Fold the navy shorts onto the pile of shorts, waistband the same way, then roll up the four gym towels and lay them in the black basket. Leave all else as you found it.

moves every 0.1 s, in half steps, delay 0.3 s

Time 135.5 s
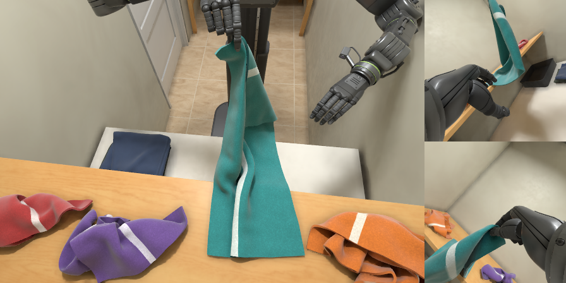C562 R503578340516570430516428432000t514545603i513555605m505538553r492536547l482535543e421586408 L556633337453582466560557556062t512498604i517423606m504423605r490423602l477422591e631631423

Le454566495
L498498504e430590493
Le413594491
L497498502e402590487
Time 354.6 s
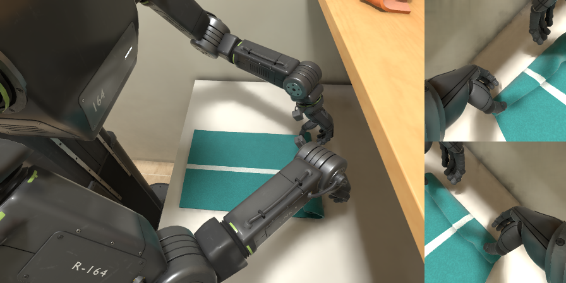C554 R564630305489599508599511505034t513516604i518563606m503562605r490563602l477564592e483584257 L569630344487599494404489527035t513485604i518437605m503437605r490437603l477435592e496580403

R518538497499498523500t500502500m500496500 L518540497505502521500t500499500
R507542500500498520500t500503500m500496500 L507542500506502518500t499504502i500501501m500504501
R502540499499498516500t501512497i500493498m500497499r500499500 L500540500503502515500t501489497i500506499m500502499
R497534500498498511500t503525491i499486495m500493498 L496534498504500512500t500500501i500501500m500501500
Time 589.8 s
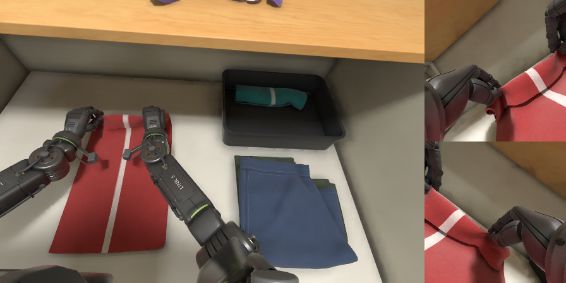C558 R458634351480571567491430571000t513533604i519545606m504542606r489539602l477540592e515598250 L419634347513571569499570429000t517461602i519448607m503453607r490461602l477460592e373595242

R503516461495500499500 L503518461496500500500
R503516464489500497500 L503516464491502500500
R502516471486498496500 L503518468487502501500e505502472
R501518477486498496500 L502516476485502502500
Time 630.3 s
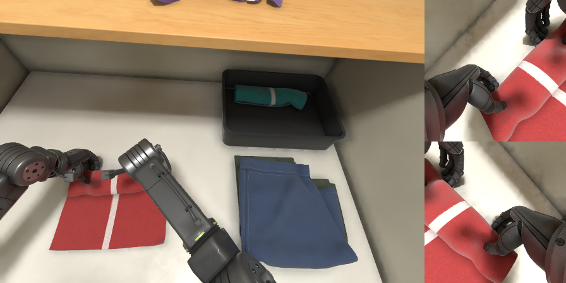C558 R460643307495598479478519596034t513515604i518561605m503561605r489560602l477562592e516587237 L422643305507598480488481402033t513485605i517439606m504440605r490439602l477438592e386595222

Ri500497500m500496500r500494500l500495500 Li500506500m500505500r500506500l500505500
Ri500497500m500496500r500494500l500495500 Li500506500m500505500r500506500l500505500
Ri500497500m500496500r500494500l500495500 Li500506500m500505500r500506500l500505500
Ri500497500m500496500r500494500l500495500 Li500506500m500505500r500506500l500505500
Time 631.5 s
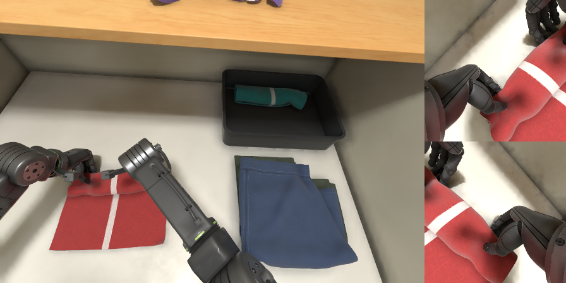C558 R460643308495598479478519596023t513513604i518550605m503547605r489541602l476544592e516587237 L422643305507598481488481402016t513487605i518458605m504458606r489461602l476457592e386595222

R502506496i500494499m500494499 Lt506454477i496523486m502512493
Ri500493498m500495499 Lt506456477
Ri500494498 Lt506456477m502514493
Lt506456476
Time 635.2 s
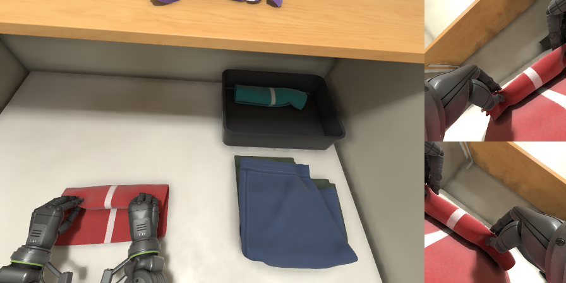C558 R461636283479570568491429570006t515523604i518543606m502542607r489540603l476540592e519598183 L423636281513570570499570429003t514473603i518456606m503457608r489460603l477460592e407593167

L501504497
R499502498498500501500
hold
hold
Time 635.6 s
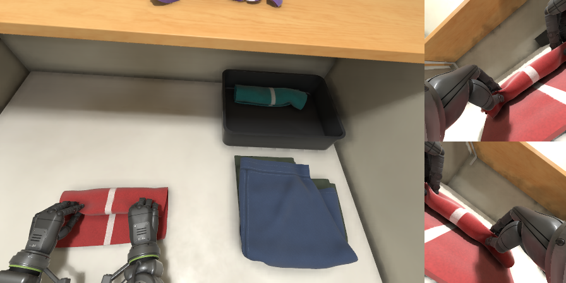C558 R462638281480574564490434574006t515523604i518542606m503542607r489540603l476540592e517597180 L423638279513574565499566425003t514473603i518456606m503457608r489460603l477460592e406592166

R501502495485500497500e493500488 L501500493484502500500
R503500489471498494500t502534485i497483491m501492494r500504500l499505501 L500500488469504502500t503470485i497519490m501509493r500496500l498495501
R500498484458496492500t499513497i499504500m501509498r499518502l498515502 L502500483456504504500t500492497i499499498m500492497r500488501l498485502
R498496480453494490500t498494500i500518501m501521500r499525500l500525500 L501498481454504503500t499510501i499483500m501482498r500478500l500476500
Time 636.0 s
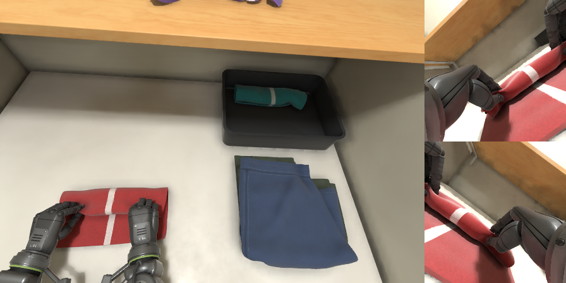C558 R462639281480575563490434575006t515523604i518542606m503541607r489540603l476540592e517597180 L423639279513575565498566425003t514473603i518456606m503457608r489460603l477460592e406592166

R497498483450494489500t498490500i499521499m502518499r501517499l501520499 L501496486452504504500t499515501i499480499m501481498r501478499l501480499
R498500488450494489500t498487500i499519497m502517498l502510499 L502496492452504504500t499517501i499482498m502483498l502490499e446512531
R497500495450494489500i499510498m501509498r501504498l501506499 L501496497452504504500t500509500m501492499l501494499e438516549
R496498498450494489500t500498500i500502500m500503499 L500498500452504504500t500502500i500498499m500498500r500498500e433518564
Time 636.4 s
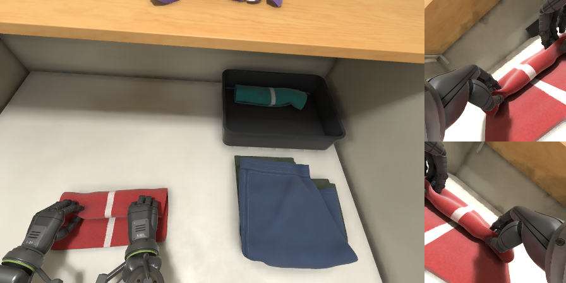C558 R462638278483587546487452587020t513522604i518554607m503556607r488559604l475558593e520597182 L423639276513588546496547412018t513476604i518446606m503445606r489445603l475442593e401593165

R497498499450494489500m500499500 L498498501452504504500i500502501e434518574
R498496501453494490500 L499496503452504504500
R499490503463494491500 L499492503461504504500
R499484503474496494500i500499500 L499484503471504502500i500502500
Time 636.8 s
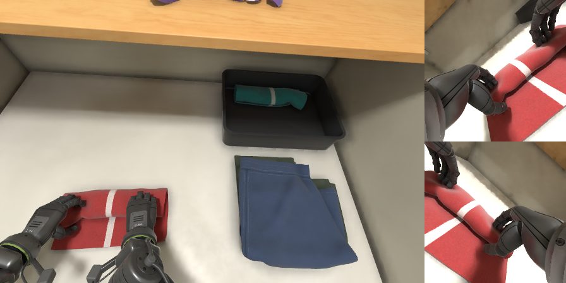C558 R462639277487597520483478596041t512513604i517567605m503566605r489565602l476567592e527597193 L424639274511597522493523403042t512488604i517433604m503434605r490434602l476433592e392595171

R499476505482498497500r500501501 L500476504480504502500
R499470510487498498500m500499501 L499470510487502501500
R497464523495500499500 L498464522496500500500i501501500
R497460536500500500500 L497462536502500499500
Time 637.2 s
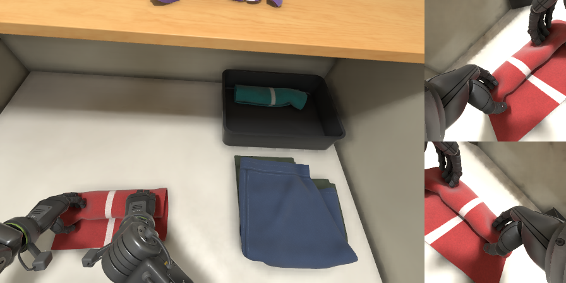C558 R462638277491600500480498598040t512513604i518566605m504566605r489565602l476567592e527597203 L423638275509600501490502400040t513487604i517435605m503434605r490434602l476433592e387597181

R496464550e497490552 L496464550i500499500e486504556
R496470558500500500500e495486560 L496470558500500500500i500499500e474500572
R498480557497500499500m500500499 L495480556498500501500e477498573
R497488548496500500500 L496488546496500500500
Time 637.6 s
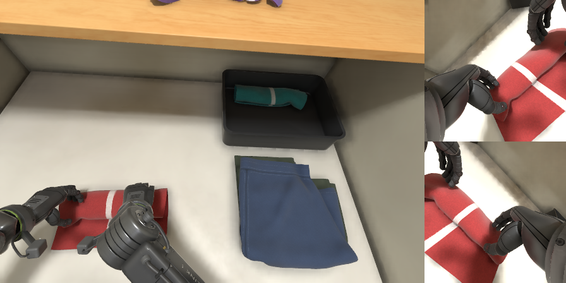C558 R461632280492600497479501598039t512513604i518565605m504565606r489566603l476567592e526596208 L423632278509600498490499401039t513487604i518436605m503434605r490434602l476433592e387598187

R498494529 L496492530
hold
L501496502
hold
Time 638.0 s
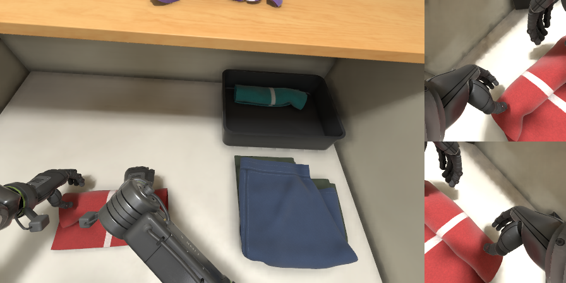C558 R461629289492600495479503598039t512513604i518565605m504565605r489566603l476567592e525594217 L423630287509600496490497401040t513487604i518435605m503434605r490434602l476433592e384598198

hold
R500498500
hold
hold
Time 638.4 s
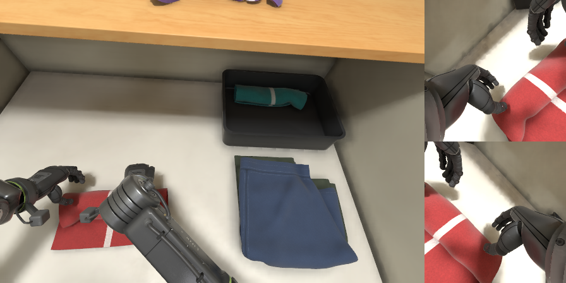C558 R461629290492600495479503598039t512513604i518565605m504565605r489566603l476567592e525594218 L423629288509600496490497401040t513487604i518435605m503434605r490434602l476433592e384598200

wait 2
R500498500 L500500500
R502498503 L499500503 B498500500
R501498506 L499500507 B496500500
R500498509 L500498509 B495500500
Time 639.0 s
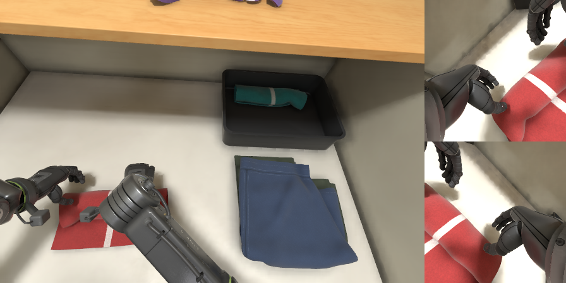C558 R461629290492600495479503598039t512513604i518565605m504565605r489566603l476567592e524594218 L423629288509600496490497401040t513487604i518435605m503434605r490434602l476433592e384598200

R501498513 L501498513 B493500500
R500500521 L501500518 B491500500
R500500525 L499500523 B489500500
R500498525 L500498525 B488500500
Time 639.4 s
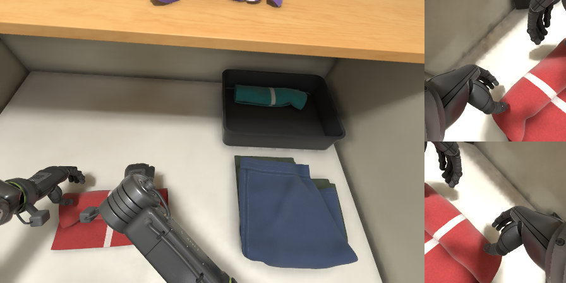C558 R461629290492600495479503598039t512513604i518565605m504565605r489566603l476567592e524594218 L423629288509600496490497401040t513487604i518435605m503434605r490434602l476433592e384598200

R501498530 L501498530 B487500500
R500498532 L501498534 B486500500
R500498537 L500498537 B485500500
R501498538 L499498539 B484500500
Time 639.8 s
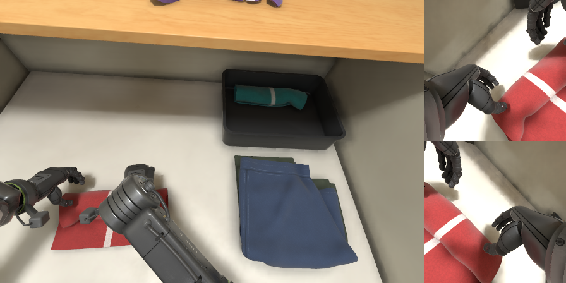C558 R461629290492600495479503598039t512513604i518565605m504565605r489566603l476567592e523593216 L423629287509600496490497401040t513487604i518435605m503434605r490434602l476433592e385598199

R502498540 L499498539 B484500500
R503498542 L500498541 B483500500
R501498543 L501498543 B483500500
R500498541 L501498543 B483500500
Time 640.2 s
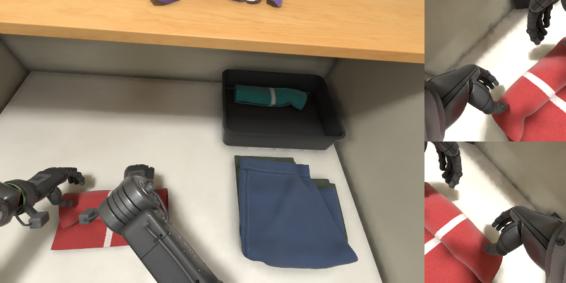C558 R461629290492600495479504598039t512513604i518565605m504565605r489566603l476567592e521592214 L422629287509600496490497401040t513487604i518435605m503434605r490434602l476433592e386598198

R500498541 L500498541 B483500500
R500498541 L500498541 B483500500
R499498539 L501498538 B484500500
R500498537 L500498537 B485500500
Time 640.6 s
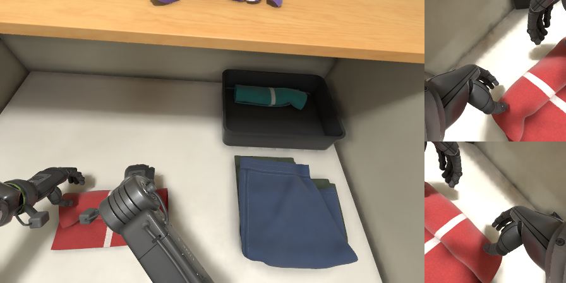C558 R461629290492600495479504598039t512513604i518565605m504565605r489566603l476567592e519590212 L423629287509600496490497401040t513487604i518435605m503434605r490434602l476433592e387597197

R502498536 L501498534 B486500500
R503498533 L500498532 B487500500
R501498530 L501498530 B489500500
R500498525 L500498525 B490500500
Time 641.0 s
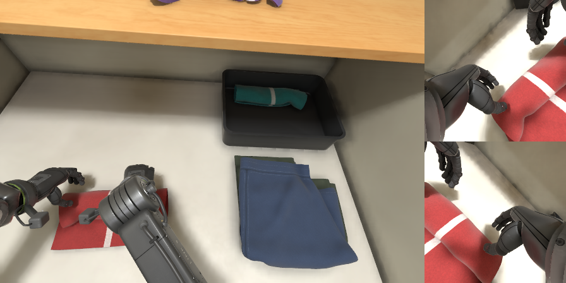C558 R461629290492600495479503598039t512513604i518565605m504565605r489566603l476567592e516588210 L422629287509600496490497401040t513487604i518435605m503434605r490434602l476433592e388595197

R500498521 L501498522 B491500500
R500498516 L501498518 B493500500
R500498512 L500498512 B495500500
L500498509
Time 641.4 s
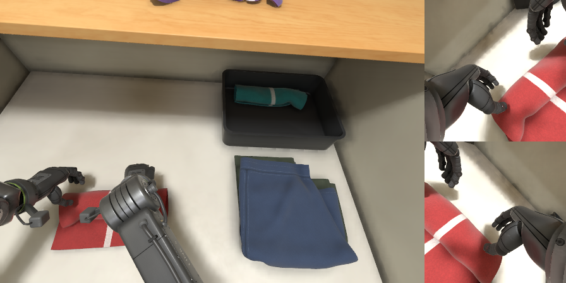C558 R461629290492599495479504598039t512513604i518565605m504565605r489566603l476567592e514586209 L423629288509600496490497401040t513487604i518435605m503434605r490434602l476433592e389594196

hold
hold
hold
R501498497
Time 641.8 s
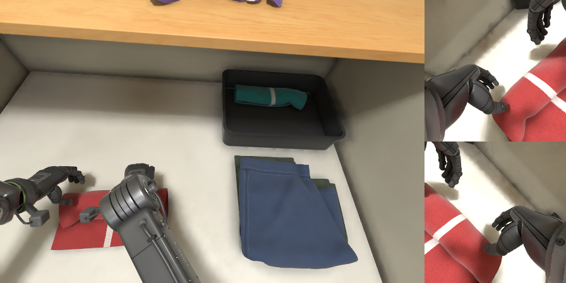C558 R461629290492600495479503598039t512513604i518565605m504565605r489566603l476567592e513585208 L422629288509600496490497401040t513487604i518435605m503434605r490434602l476433592e390593196

hold
hold
hold
R500502500495500499500r500499499l501499500 L501502502494500501500t500499500i500501500m500501500r500501500l500501500
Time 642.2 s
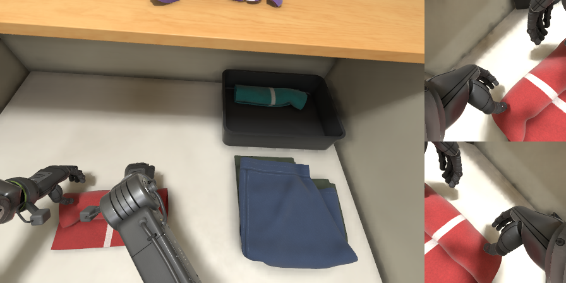C558 R461629291492600495479503598039t512513604i518565605m504565605r489566603l476567592e513585208 L423629288509600496490497401040t513487604i518435605m503434605r490434602l476433592e390593197

R498508501486498496500t501505500i500497500m500499500 L499508503487502501500t500495500i500503500e494486529
R497518502479498496500t500501500i500499500r500499500 L500518504478502501500t500499500i500501500e486476545
R498528504474498494500t500506500i500497500 L499528505473502501500t500494499i500503499m500501500e482470554
R498534504476498495500t500499500i500501500 L499536505476502502500t500501500i500499500e482470549
R500538500484498496500 L499538503483502503500e482474538
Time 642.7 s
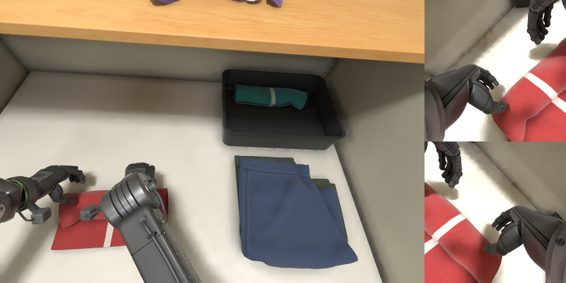C558 R461629291492599492479506598038t513514604i518564605m504565605r489565602l477567592e512585209 L423630289509599494490494401038t513486604i518436605m503435605r490435602l476433592e390592198

R501538497 L500538500e483480526
R500538496 L498538497e490488515
R501536497 L499536498
R501532497500500500500 L499532498
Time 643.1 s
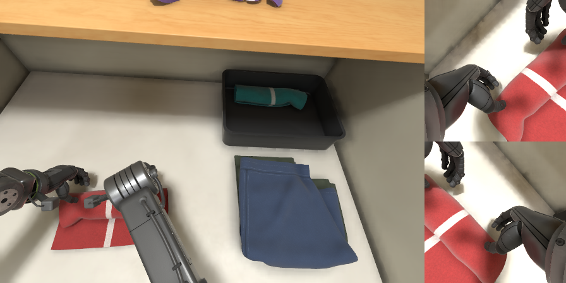C558 R461635291495598479478519596035t513516604i518564605m504564605r489565602l477566592e508581214 L423635289507598480489481402035t513484604i518436605m503436605r490435602l476433592e387588205

R502526499 L501526497t500501500
R501520497 L501520497
hold
R501508497t499499500
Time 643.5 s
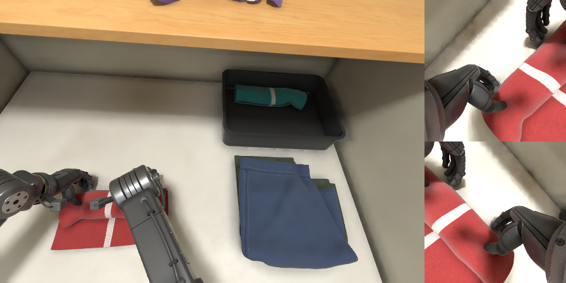C558 R461641291495597478478520595036t513515604i518564605m504564605r489565602l477566592e506581214 L422641289507598479488480403036t513485604i518436605m503436605r490435602l476433592e386587207

L501508497t499501501
hold
Rt500499501
hold
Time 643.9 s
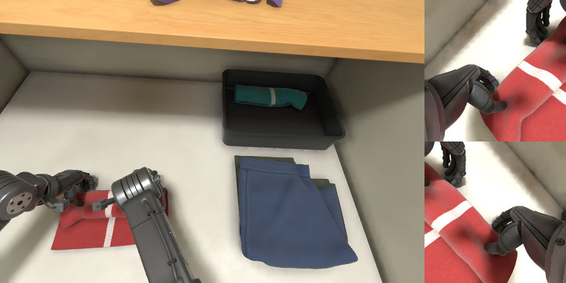C558 R461643291495597478478521595036t513515604i518564605m504564605r489565602l477566592e505581214 L422643289507597479488480403037t513485604i518436605m503436605r490435602l476433592e387587207

Rt500504500i500495500m500496500r500495500l500496500 L500508496t499496500i500505500m500504500r500505500l500505500
Rt500505500
Ri500495500m500496500r500494500l500496500 Lt499495500i500505500m500504500r500505500
Ri500495500m500496500r500494500l500496500 Li500505500m500504500r500505500l501505500
Rt500505500i500495500m500496500r500494500l500496500 Li500505500m500504500r500505500l501505500
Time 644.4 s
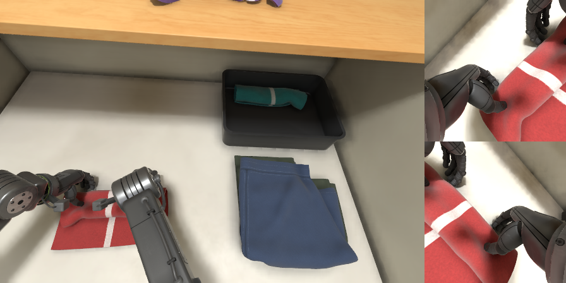C558 R460643291495597478478521595036t512515605i518563605m504563605r489564602l477566592e504581215 L422643290507597479488479403036t513485605i518437605m503437605r490436602l476435592e387586208

Ri500495500m500496500r500494500l500496500 Lt500495500i500505500m500504501r500505500l500505500
Rt500506500i500495500m500496500r500494500l500495500 Lt499500500i500506500m500504501r500505500l500505500
Rt500501500i500495500m500496501r500494500l500495500 Li500506500m500505500r500505500l500505500
Ri500495500m500496501r500494500l500495500 Li500506500m500506500r500505500l500506500
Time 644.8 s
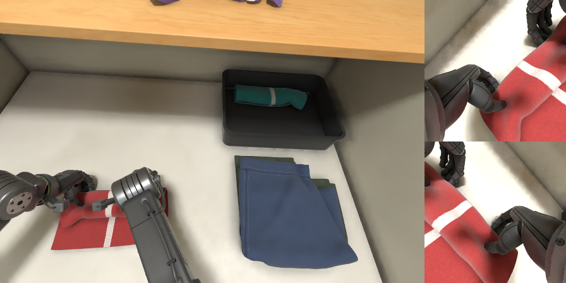C558 R461643291496597478478521595028t512517605i518557605m504558605r489556602l477560592e504581215 L422643289507597479488479403028t513484605i518444605m503442605r490443602l477441592e387586208

Ri500494500m500495500r500494500l500494500 Li500507500m500506500r500505500l500506500
Ri500494500m500494500r500494500l500494500 Li500508499m500506500r500505500l500506500
R501506497i500493500m500494500r500494499l500494500 Li499509499m500506500r500505500l500506500
Ri500493499m500494500r500493499l500494500 Li499509498m500506499r500505500l500506500
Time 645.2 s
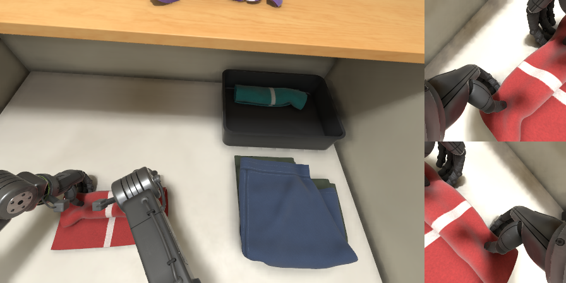C558 R460643291495597478478521595023t512516605i518551606m504553606r489549603l477554592e504580215 L422643289507597479488479403024t513485605i518449606m503448605r490449602l477447592e387586208

Ri500491498m500494500l500494500 Li499509498m500506499r500505500l500506500
Rm500494500l500494500 Lm500507500r500506500l501505500
Rm500494499l500495500 Lt499497500i500503499m500506500r500505500
Rt501517497i499493497m500496498 Lt500484498i499507497m501503498
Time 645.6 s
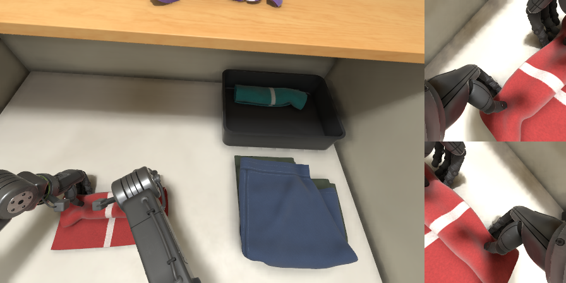C558 R460643291495597478478521595018t512515605i518546606m504546606r489542602l477547592e504580215 L423643290507597479488480403019t513486605i518454607m503454606r490455602l476455592e387586208

Rt503534489i498485493m500493495 Lt502466491i498516493m501507495
Rt505547479i497479488m501489493 Lt504453480i497523487m502511492
Rt506545477i497478487 Lt504452476i497522486m501513492
Ri497477486m502488493 Li497520487m502512494
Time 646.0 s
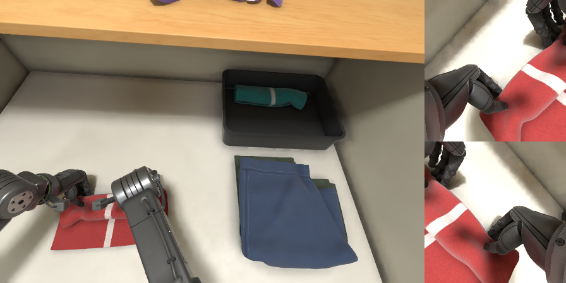C558 R460643291495597478478521595012t513515605i518540605m504540606r489539602l476541592e504580215 L423643290507597479488480403016t514487605i518459605m503459606r489461603l477460592e387586208

Rt506544476m502486493 Lt504456477
Rm502485492 Lm501512494
Lt504455476
Rt506545475e506498503 L499510498
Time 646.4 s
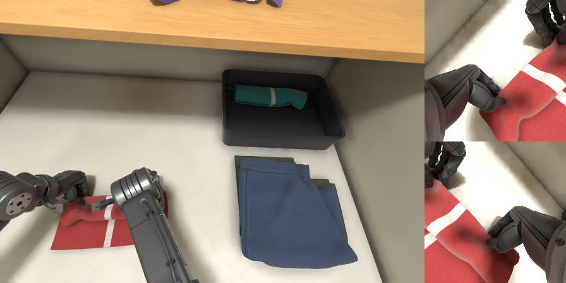C558 R460643291495597478478521595005t513522604i518539605m503541605r489539602l476540592e504580215 L422643289507597479488479403005t515479604i517463604m503461604r489462603l477460592e387586208

Re518490511
Re528482521
Re533474525 Lm501512492
Re533470530
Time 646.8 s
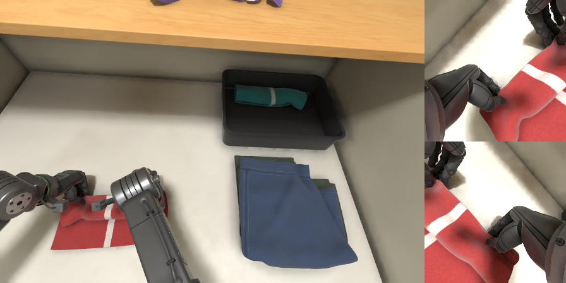C558 R460643291495597478478520595004t513523604i518540605m503540606r489540602l476540592e504580215 L422643289507597479488480403004t515479604i517463604m504462605r490462603l477460592e387586208

R503504498503500501500e532472523 L499508498504500500500
R505502497508502502500e534486508 L499504498511498499500
R504496495518502503500 L500500496520498498500
R505490493529504506500 L499492494530496497500
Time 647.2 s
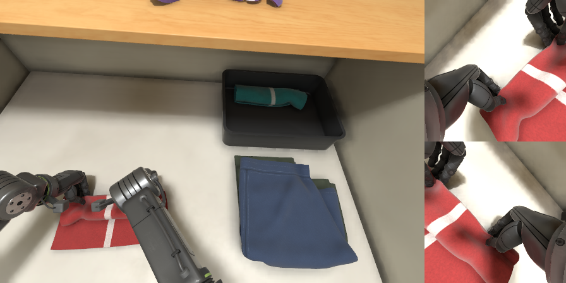C558 R460643291496598478478520595004t513523604i518540605m503540606r489540602l476540592e509577218 L422643289507597479488480403004t515479604i517463604m504462605r490462603l477460592e387587208

R506484490537504509500 L499486489539496496500
R505478488543504510500 L499482487544496496500
R504476486544504512500 L498478485546496497500
R503474485545504511500 L498474485546496497500t504457476
